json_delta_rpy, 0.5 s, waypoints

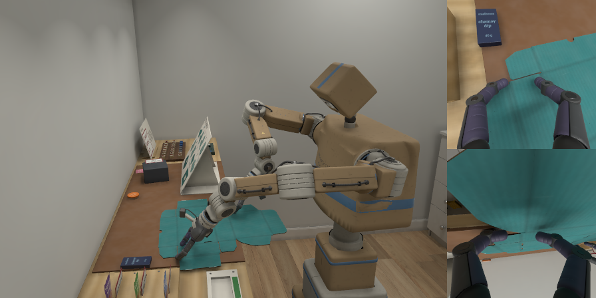R 441 -121 13, 62 12 -77, -2 99 14, 44, tips 0 -30 131, 0 30 131. L 630 149 26, 58 -24 -77, -22 -97 14, 46, tips 0 31 146, 0 -31 147. Base. Camera 560 1185 693, -7 -95 -30, -100 8 -3

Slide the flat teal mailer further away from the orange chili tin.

{"right": {"position": {"x": 57.7, "y": -9.9, "z": 29.0}, "rotation": {"roll": -0.1, "pitch": -1.2, "yaw": 0.5}, "grip": 0.36, "thumb": {"thumb_x": 0.0, "thumb_y": -1.7, "thumb_z": 0.1}, "index": {"index_x": 0.0, "index_y": 0.2, "index_z": 0.1}}, "left": {"position": {"x": 0.3, "y": -0.6, "z": 0.4}, "rotation": {"roll": 0.0, "pitch": 0.1, "yaw": 0.0}, "thumb": {"thumb_x": 0.0, "thumb_y": -0.1, "thumb_z": 0.2}, "index": {"index_x": 0.0, "index_y": 1.0, "index_z": 0.7}}, "base": {"forward": 0.0, "left": -0.1, "turn_left": 0.0}}
